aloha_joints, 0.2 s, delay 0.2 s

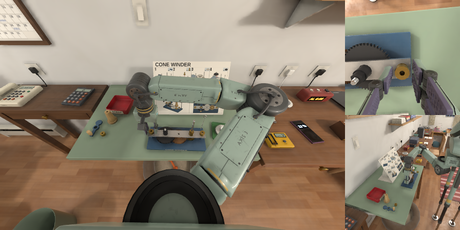R joints 50 101 -78 134 -74 91 -90, 540 109 80, 0 0 -100, 8 100 0, 33. Torso joints 576. Base. Head 1 49. Camera 234 1 542, 66 1 -75, 1 -100 0
[0.869, 1.761, -1.356, 2.343, -1.287, 1.589, -1.565, 0.28, 0.576, 0.000, 0.000, 0.000, 0.015, 0.854]

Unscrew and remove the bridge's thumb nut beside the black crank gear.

[0.890, 1.884, -1.406, 2.340, -1.232, 1.474, -0.650, 0.28, 0.576, 0.000, 0.000, 0.000, 0.013, 0.854]
